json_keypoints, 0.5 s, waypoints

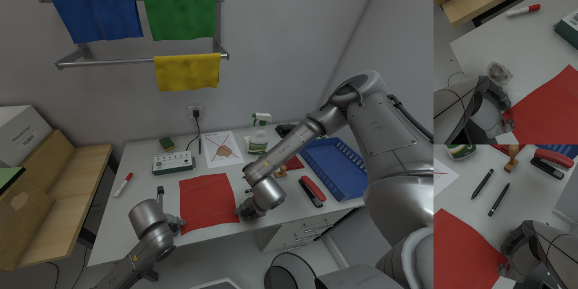R 397 -168 767, 13 65 -75, 12 -76 -64, 27, tips 15 29 134, 25 72 136, 6 72 135, -11 72 131. L 397 80 767, 14 -64 -76, -10 -77 63, 26, tips 15 -29 134, 25 -72 135, 7 -72 135, -11 -72 131. Base. Head -11 43. Camera 135 -17 1413, 72 -15 -68, -20 -98 0
{"right": {"points": [381.8, -245.6, 856.9, 394.1, -150.0, 781.7, 399.5, -185.4, 752.0], "thumb": [15.0, 29.2, 134.1], "index": [25.0, 71.6, 135.6], "middle": [6.3, 72.1, 135.2], "ring": [-11.3, 72.4, 131.5]}, "left": {"points": [380.2, 156.5, 858.0, 394.2, 62.1, 781.6, 399.0, 97.9, 752.4], "thumb": [15.1, -29.3, 134.1], "index": [25.1, -71.9, 135.2], "middle": [6.8, -72.1, 135.1], "ring": [-11.2, -72.2, 131.3]}, "base": [0.0, 0.0, 0.000], "head": [-0.200, 0.749]}

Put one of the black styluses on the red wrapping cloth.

{"right": {"points": [408.8, -281.6, 914.2, 414.3, -188.1, 835.6, 424.1, -224.6, 807.1], "thumb": [15.1, 28.7, 134.0], "index": [24.9, 72.1, 134.8], "middle": [6.3, 72.4, 135.3], "ring": [-11.3, 71.9, 131.5]}, "left": {"points": [413.9, 200.3, 915.7, 434.1, 107.5, 838.6, 448.8, 144.2, 812.7], "thumb": [15.3, -28.7, 134.5], "index": [25.2, -72.3, 135.3], "ring": [-11.2, -72.5, 131.0]}, "base": [0.1, 0.0, 0.000]}
